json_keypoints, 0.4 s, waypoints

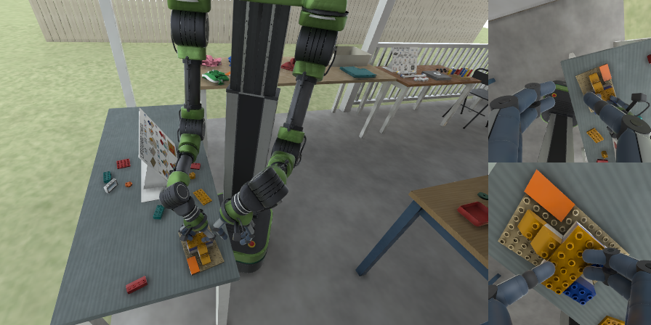R 508 -63 52, 0 1 -100, -11 -99 -1, 32, tips 0 -26 128, 12 23 130, -12 23 130. L 582 90 253, 1 0 -100, 18 -98 0, 37, tips 0 27 145, 12 -27 147, -12 -27 146. Base. Camera 968 157 879, -75 -12 -65, -22 97 8
{"right": {"points": [507.3, -64.8, 172.2, 510.6, -37.5, 52.6, 504.8, -89.0, 51.9], "thumb": [0.0, -25.8, 127.6], "index": [11.5, 23.1, 130.2], "middle": [-11.5, 23.1, 130.4]}, "left": {"points": [581.4, 90.3, 372.7, 587.2, 62.0, 252.8, 577.1, 118.4, 252.7], "thumb": [0.0, 27.4, 145.1], "index": [11.5, -27.0, 146.8], "middle": [-11.5, -26.9, 146.3]}, "base": [0.0, 0.0, 0.000]}

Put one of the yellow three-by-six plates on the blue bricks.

{"right": {"points": [505.2, -65.6, 180.4, 508.7, -35.6, 60.8, 502.3, -92.5, 60.0], "thumb": [0.0, -27.9, 127.8], "index": [11.5, 26.7, 130.2], "middle": [-11.5, 27.7, 130.5]}, "left": {"points": [581.5, 90.3, 372.4, 587.4, 62.0, 252.4, 577.3, 118.5, 252.4], "thumb": [0.0, 27.7, 145.2], "index": [11.5, -26.9, 146.8], "middle": [-11.5, -26.4, 146.3]}, "base": [-0.2, 0.1, 0.000]}
